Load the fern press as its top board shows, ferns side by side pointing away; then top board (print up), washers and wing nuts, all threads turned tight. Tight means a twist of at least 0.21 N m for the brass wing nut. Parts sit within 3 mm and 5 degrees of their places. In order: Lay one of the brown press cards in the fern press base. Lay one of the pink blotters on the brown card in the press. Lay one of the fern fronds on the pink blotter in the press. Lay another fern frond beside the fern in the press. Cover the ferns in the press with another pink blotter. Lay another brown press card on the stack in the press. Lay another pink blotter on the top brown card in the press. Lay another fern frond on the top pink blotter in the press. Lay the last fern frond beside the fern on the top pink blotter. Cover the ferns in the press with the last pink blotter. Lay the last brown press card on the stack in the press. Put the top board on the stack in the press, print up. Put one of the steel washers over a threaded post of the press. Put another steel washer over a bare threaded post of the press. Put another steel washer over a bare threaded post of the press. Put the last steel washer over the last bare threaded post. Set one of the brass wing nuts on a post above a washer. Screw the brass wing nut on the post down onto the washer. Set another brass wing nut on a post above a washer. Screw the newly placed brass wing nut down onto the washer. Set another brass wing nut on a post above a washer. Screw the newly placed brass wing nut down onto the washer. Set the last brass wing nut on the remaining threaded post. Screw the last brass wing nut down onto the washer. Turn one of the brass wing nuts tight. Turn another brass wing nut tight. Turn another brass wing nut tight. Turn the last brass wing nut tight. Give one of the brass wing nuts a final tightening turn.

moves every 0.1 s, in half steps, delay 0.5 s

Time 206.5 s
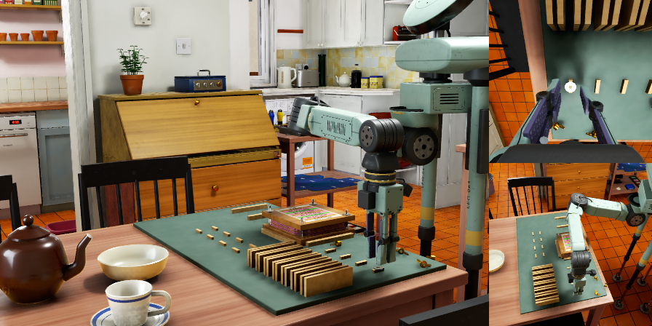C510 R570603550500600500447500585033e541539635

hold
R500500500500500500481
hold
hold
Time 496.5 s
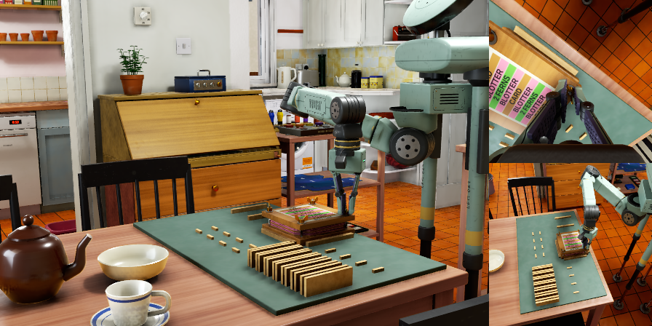C510 R564594618500600500593500462011e540532705

R500500500501526502500
R500500500501526502500
R500500500501526502500
R500500500501526502500
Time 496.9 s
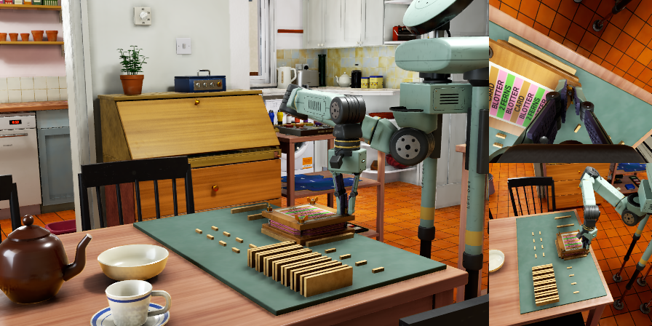C510 R564594618501600500584499446011e540533705

R500500500500500500500
R500500500500490500500
hold
hold
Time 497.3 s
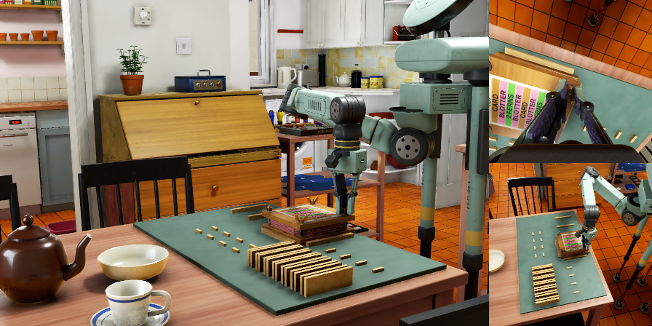C510 R564594617501600500574500433011e540533705

hold
R500500500500524500500e502496499
R500500500500550500500e496510498
R500500500500566500500e497506500
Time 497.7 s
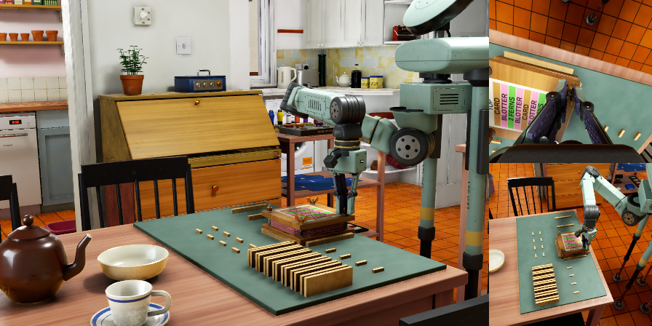C510 R564594617501600500572500431011e540532705

R500500500500564500500
R500500500500488500500
hold
hold
hold
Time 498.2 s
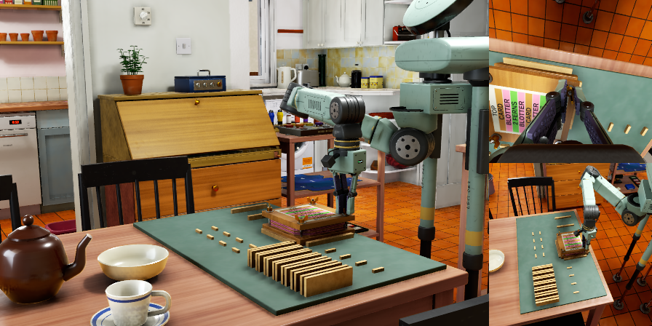C510 R564594617501600500561499421011e540533705

hold
R500500500500498500512
hold
hold
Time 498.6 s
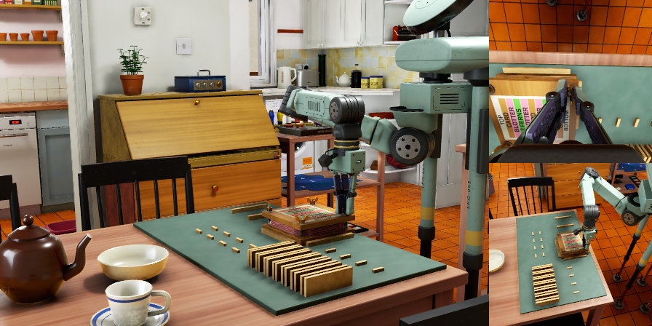C510 R564594617501600500555499417011e539535705

hold
R500500500500488500514
R500500500500450503500
R500500500500410503500
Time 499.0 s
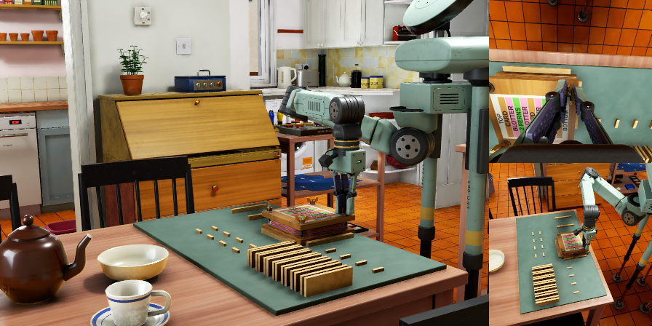C510 R564594617501600500556499417015e539535705

R500500500500386503500
R500500500501386502500
R501500502501386502500
R500500500500382500500e490536492
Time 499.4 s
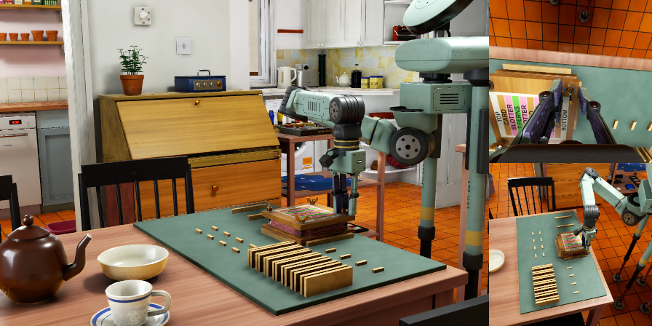C510 R564594617501600500561499421030e539535705

R500500500500384500500e497514500
R498500501500382500500e501502502
R498500501501384502500e501496502
R498500501500384500500e499508498
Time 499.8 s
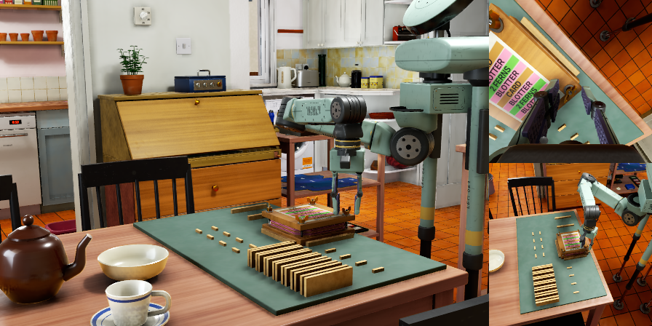C510 R564594618500600500599500487038e536543703

R500500500500382500500e501498502
R500500500500382500500e500502500
R500500500501382502500e502490499
R500500500501382502500e499500496
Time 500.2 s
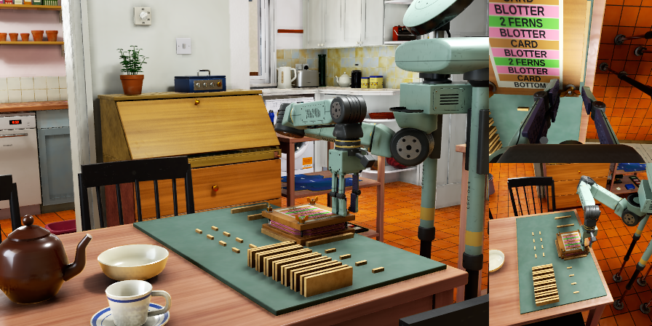C510 R564594618500600499578500563038e535547702

R498500501500384500500e504490499
R500500500502392499500
R500500500500434500500
hold
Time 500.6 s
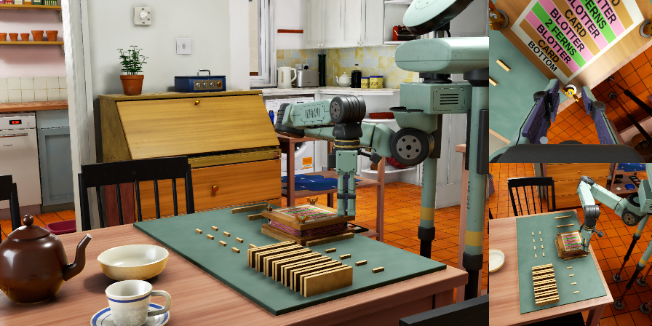C510 R564594618500600499506501600038e535547703

hold
R500500500500500500483
hold
hold
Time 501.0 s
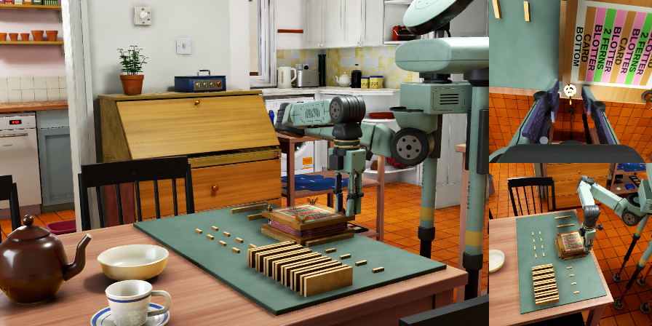C510 R564594618500600500436500577038e535547703

hold
hold
hold
R500500500500502500479
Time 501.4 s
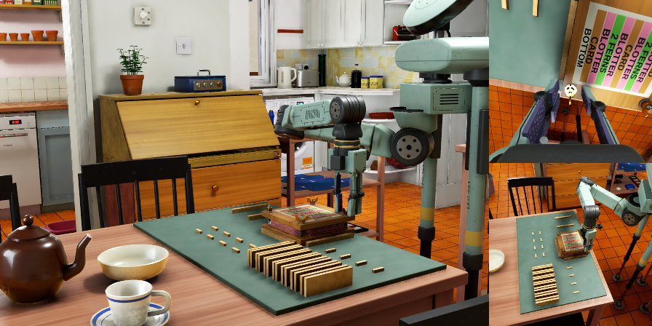C510 R564594618500600500432500573035e535549702

R500500500500518500500
R500500500500546500500e507474507
R500500500500566500500
R501500502500572500500
R500500500500572500500
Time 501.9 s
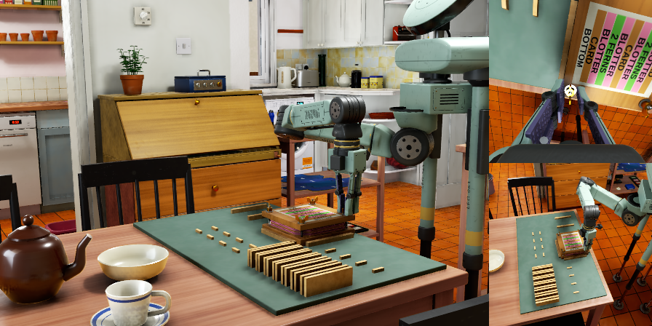C510 R564594618500600500432501573021e535549702

R498500501500572500500
R498500501500564500500
R500500500500476500500
hold
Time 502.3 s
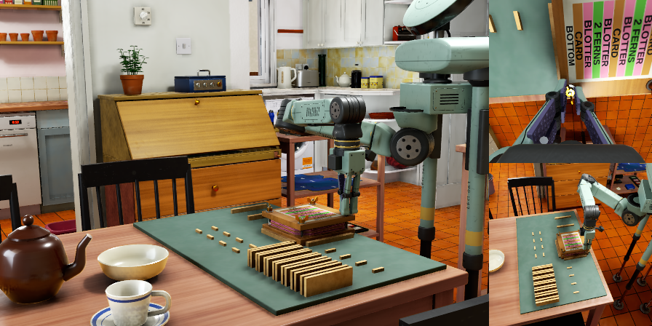C510 R564594618500600500460500592012e536545703

hold
hold
hold
R500500500500526500500
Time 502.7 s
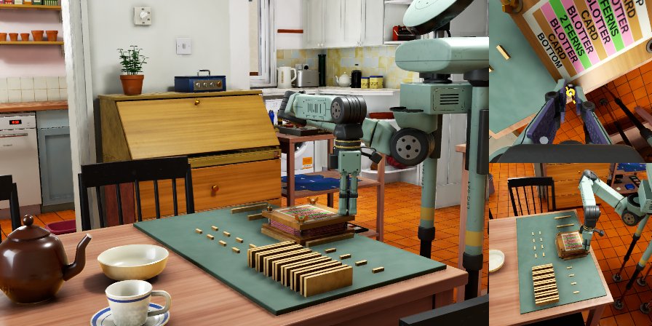C510 R564594618500600500501500600013e538538704

R500500500500556500500
R500500500500572500500
R500500500500498500500
hold
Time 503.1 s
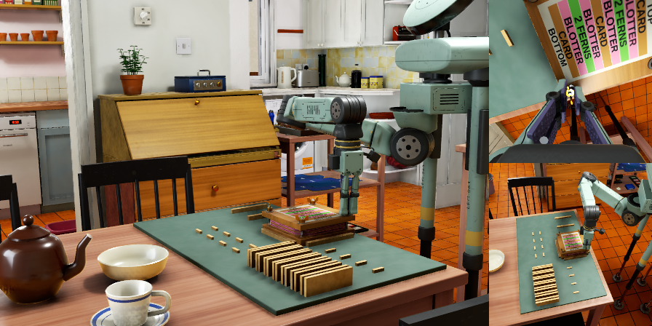C510 R564594618500600500479500598011e537541704

hold
hold
hold
R500500500500498500512
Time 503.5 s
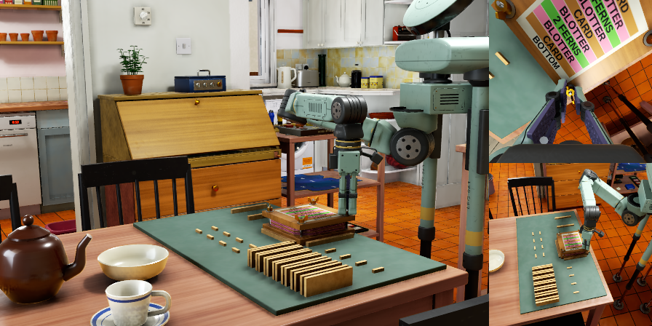C510 R564594617500600501511499599012e538537703

hold
hold
hold
R500500500500498500515
R500500500500484500500
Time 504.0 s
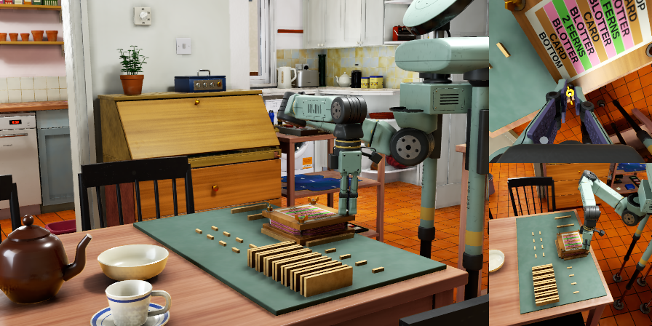C510 R564594618499600501496499600011e537539703

R500500500499464498500
R500500500499464498500
hold
hold
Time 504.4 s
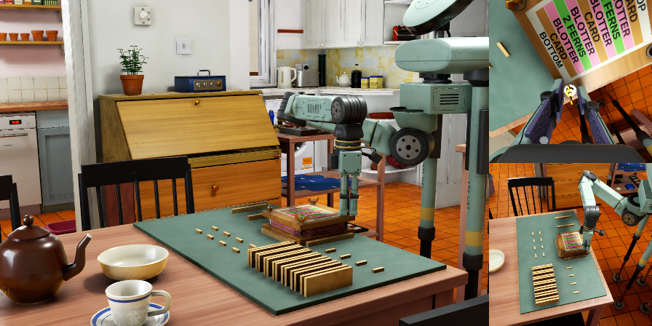C510 R564594618499600501495499600023e537539703

R500500500500500500483
hold
hold
hold
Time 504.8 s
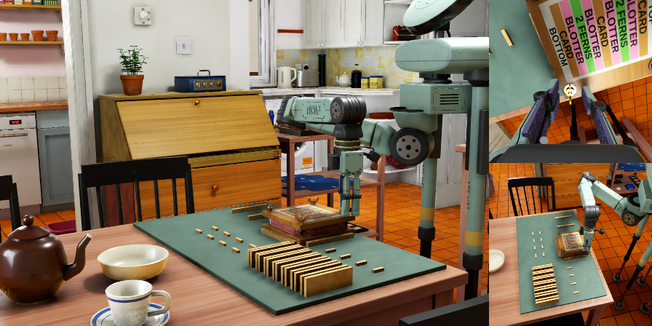C510 R564594618500600500477500597038e537542703

hold
hold
R500500500500502500479
R500500500500520500500
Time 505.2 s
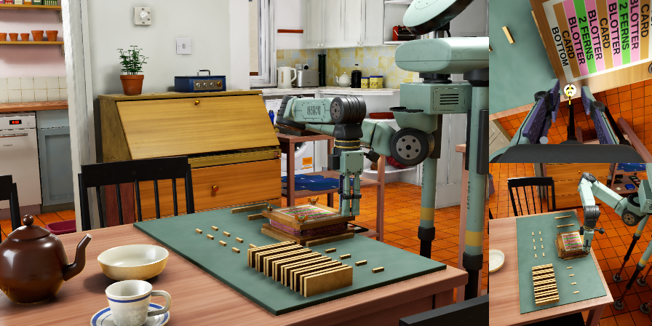C510 R564594618500600500475500597033e537542703

R500500500500548500500
R500500500500568500500
R502500499500574500500
R502500499500574500500
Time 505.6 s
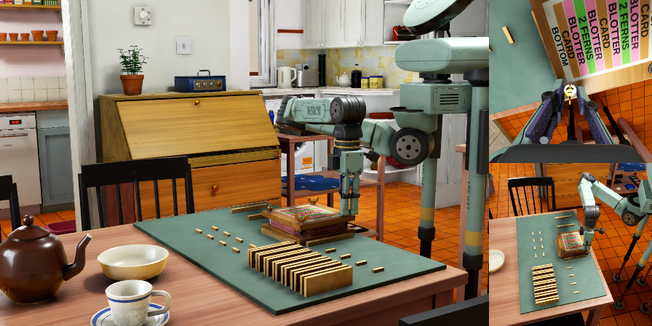C510 R564594618500600500475500597021e537542703

R500500500500574500500
R500500500500488500500
hold
hold
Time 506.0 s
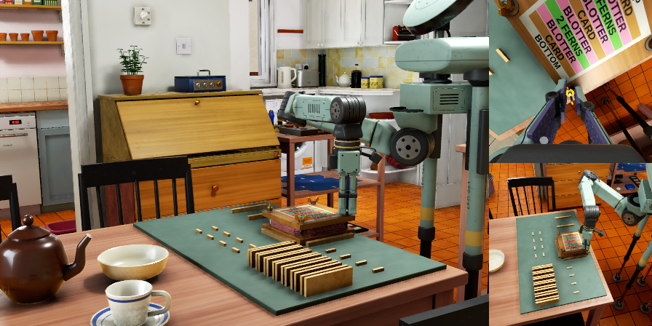C510 R564595618500600500503500600012e538539704

hold
hold
R502500499498528501500
R502500499498556501500
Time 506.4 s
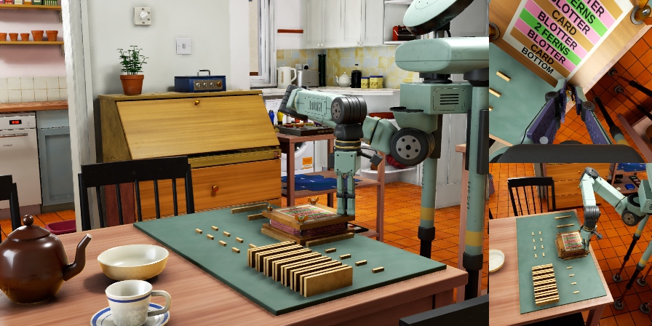C510 R564594617500600501534499594013e539534704

R502500499497572500500e506488505
R500500500500484500500e497508500
hold
hold
hold
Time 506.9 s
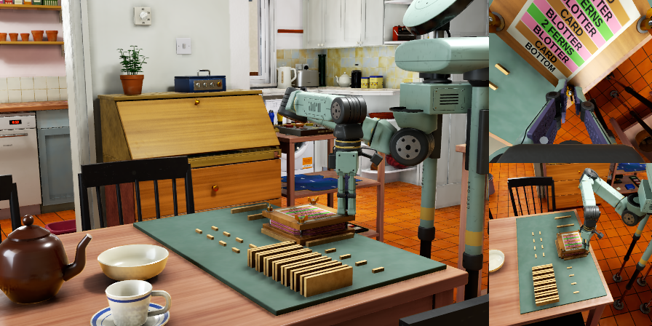C510 R564595617500600501527499596012e539535704

hold
R502500499500498500512
hold
hold
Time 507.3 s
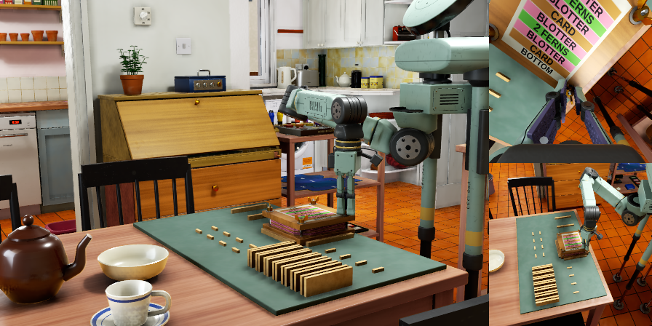C510 R564595618499600502532499595011e539534703

hold
hold
hold
R500500500499494498515
R498498501497472500500
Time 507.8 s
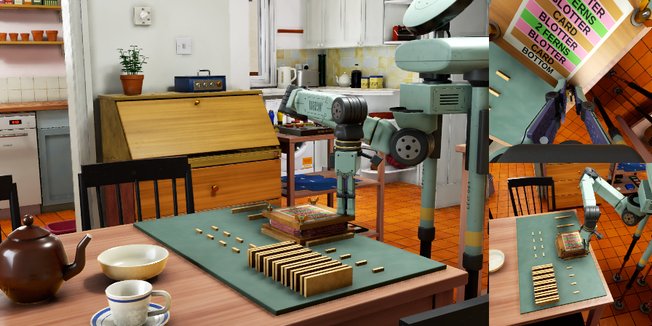C510 R564595617499600502532499595015e539534703

R498498501497460500500
R498500501497468500500
hold
hold
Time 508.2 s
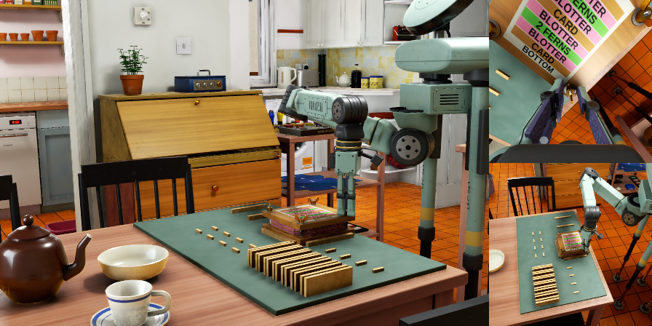C510 R564595617499600501532499595023e539534703

hold
R500500500500500500483
hold
hold
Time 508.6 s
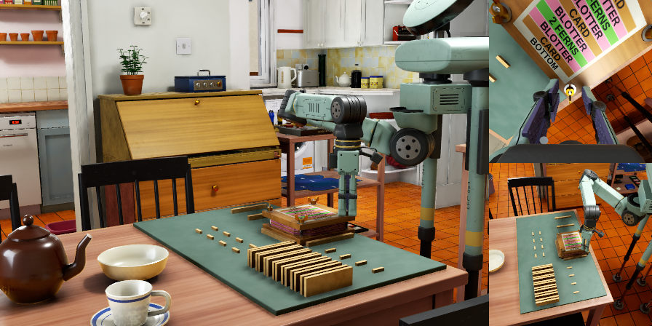C510 R564594618500600500512500599038e538538704

hold
hold
hold
R502500499500510500479
R502500499500534500500
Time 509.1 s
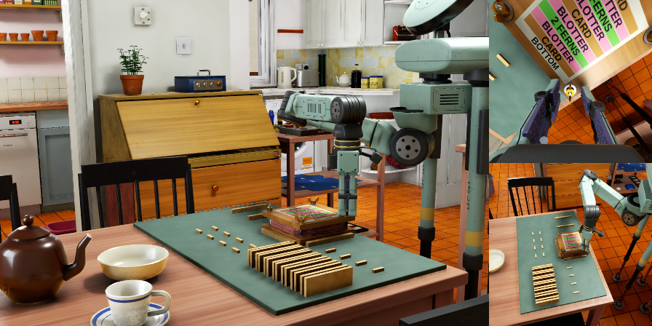C510 R564594618500600499511501599032e538538705

R500500500500558500500
R500500500500570500500
R499498498500572500500e510474500
R502498499500574500500e499498498
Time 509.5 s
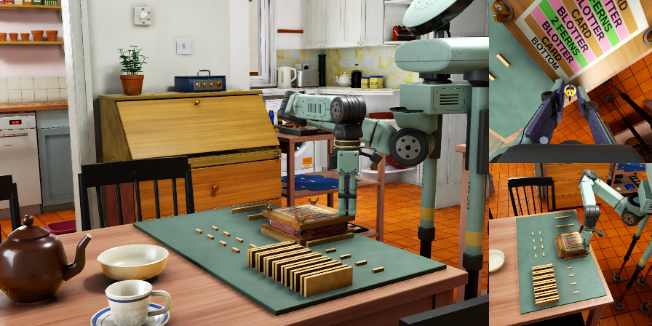C510 R564594618500600499511501599021e538538705

R500500500500568500500
R500500500500488500500e502496499
hold
hold
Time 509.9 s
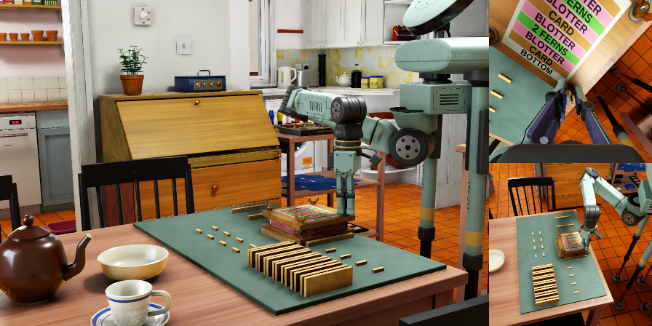C510 R564595617500600499543501590013e540534705

hold
hold
R497500500498502501518
hold
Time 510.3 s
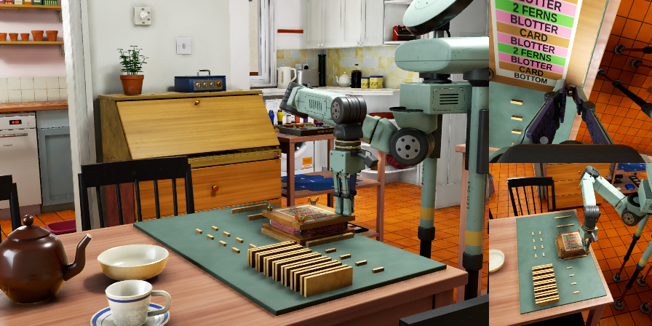C510 R564595617500600501567500574013e540532704

hold
hold
R503500500
hold
hold
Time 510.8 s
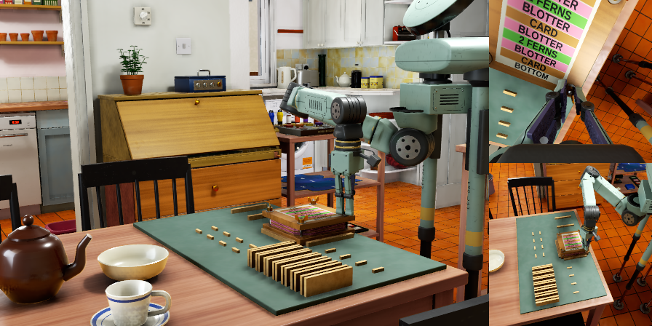C510 R564595617500600501559499580013e540532704

hold
R500482500
R496468505500496500500
R482466527500476500500
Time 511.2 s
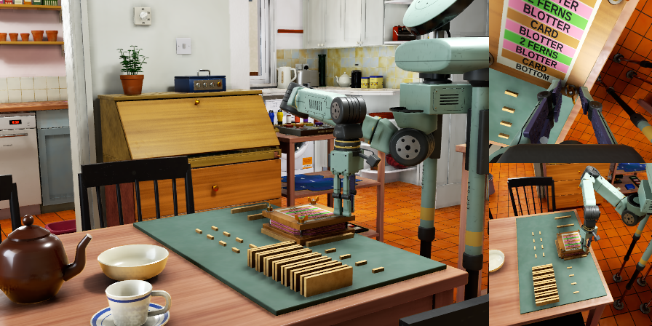C510 R564595617500600500560500580030e540532705

R464478557500452500500
R447486588500428500500
R435494606500412500497
R432496616500404500500
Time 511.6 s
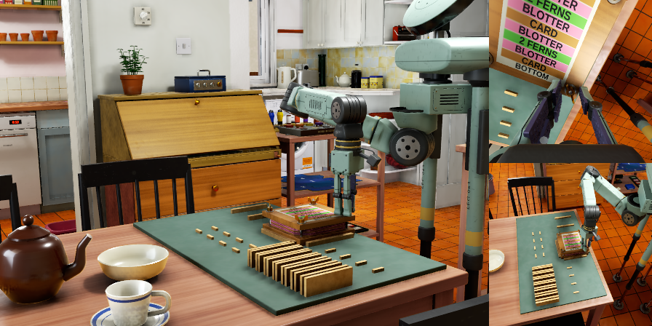C510 R564594617500600500560500580030e540532705

R437498608501410502500
R459498570503442500500
R482500530503474500500
hold
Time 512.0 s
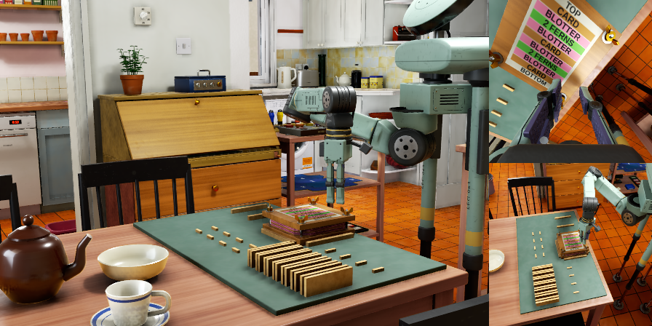C510 R558588627500600499534501594030e544538716

hold
hold
hold
R500500497
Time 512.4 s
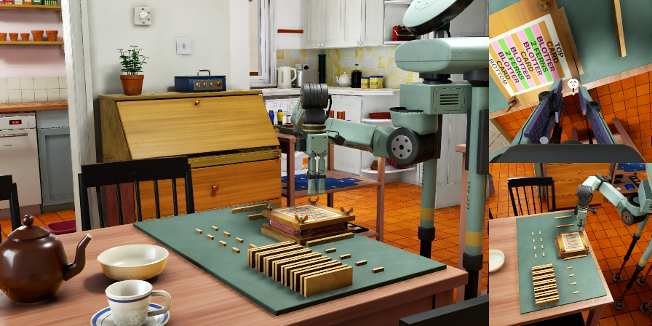C510 R546587648501600498477502597027e552556734

hold
hold
hold
R500508500500508500500e511478509
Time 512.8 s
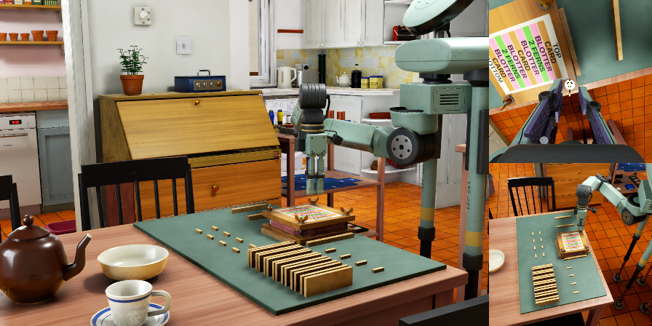C510 R545587648501600499475501597027e552556734

R502516499500516500500e519460513
R503522500501516502500e519462513
R503522500500512500500e515476511
R500522500e512482506
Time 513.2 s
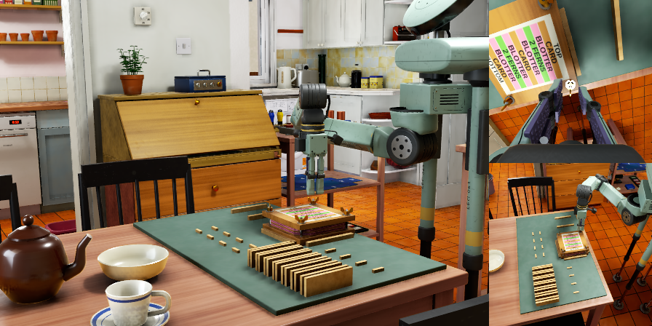C510 R545587648500600499475501597027e552556733

R500522500e510484503
R500514500
hold
hold
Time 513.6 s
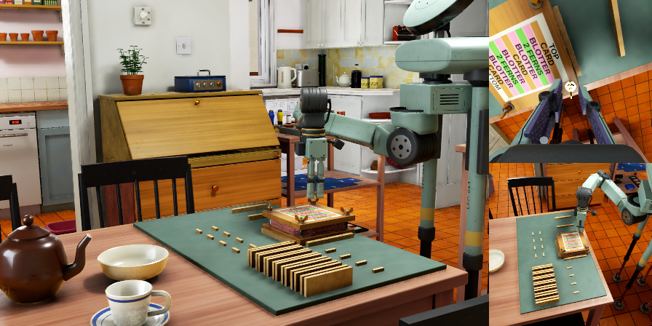C510 R546591648500600499483501599027e555550735

R500500500500500500473
hold
hold
hold
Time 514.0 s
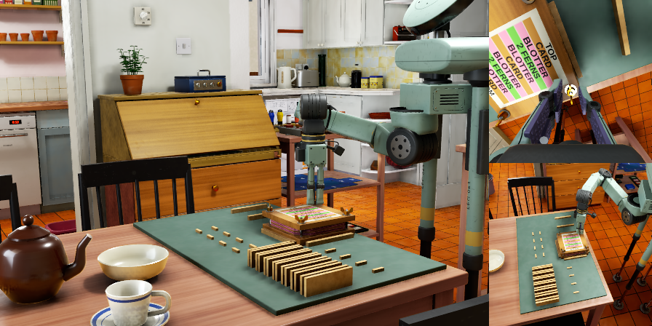C510 R546594648500600499485501599027e556547737

hold
hold
hold
hold
R500500497500506500500
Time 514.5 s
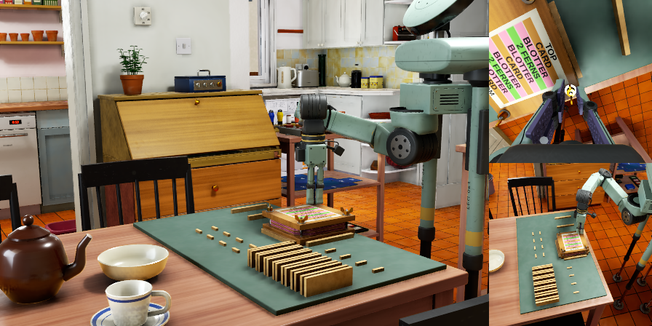C510 R546594648500600499485501599015e557547737

R500500497500528500500
R500500497500554500500
R500500497498568501500
R500500497498572501500
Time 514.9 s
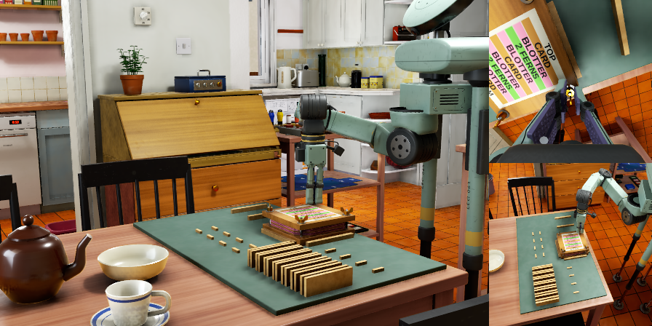C510 R546594648500600499485501599011e557547737

R500500497498570501500
R500500497500574500500
R500500497500574500500
R500500497498572501500
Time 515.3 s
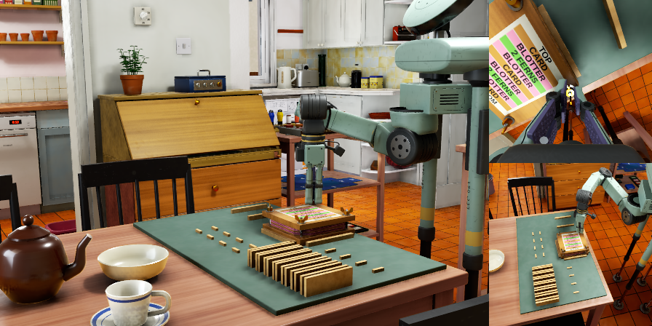C510 R546594648500600500503500600011e557545737

R500500497498572501500
R500500497498572501500e509482499
R500498497498572501500e500500500
R499498498498572501500
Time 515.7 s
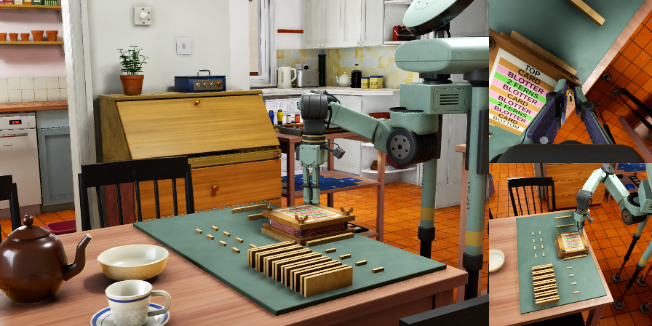C510 R546594648500600500551500586011e560539737

R499498498498572501500e500496497
R499498498498570501500e498506501
R499498498498554501500
R499498498498538501500
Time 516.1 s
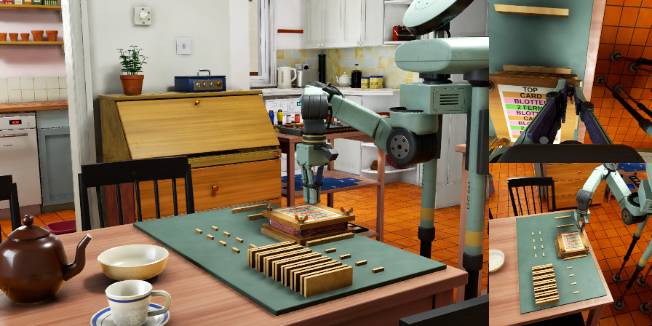C510 R546594648499600500586500551011e562533737

R499498498498528501500
R499498498498526501500
R499498498498526501500e503496500
R499498498498526501500e496510501
